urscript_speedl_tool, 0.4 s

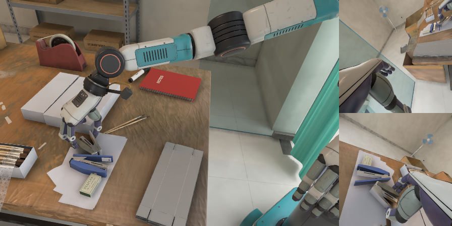R -194 499 475, 0 100 0, -74 0 -67, 47, tips 15 15 122, 24 78 123, 7 76 123, -8 31 79, -18 32 70. L 294 357 259, 0 100 0, 80 0 60, 93, tips 15 10 122, 21 -103 119, 4 -105 123, -13 -106 119, -28 -101 98. Camera 525, 5 64 77, 100 -8 0

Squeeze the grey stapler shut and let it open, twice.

speedl(in_tool([0.000, 0.000, 0.000, 0.00, 0.00, 0.00]), a=5) # right
rq_move(245) # right
set_thumb([0.010, 0.086, -0.027]) # right
set_index([-0.003, -0.050, -0.007]) # right
set_middle([-0.003, -0.038, -0.015]) # right
set_ring([0.000, -0.003, -0.008]) # right
set_little([0.005, -0.003, -0.011]) # right
speedl(in_tool([0.000, 0.000, 0.000, 0.00, 0.00, 0.00]), a=5) # left
rq_move(0) # left
set_thumb([0.000, 0.000, 0.000]) # left
set_index([0.000, 0.000, 0.000]) # left
set_middle([0.000, 0.000, 0.000]) # left
set_ring([0.000, 0.000, 0.000]) # left
set_little([0.000, 0.000, 0.000]) # left
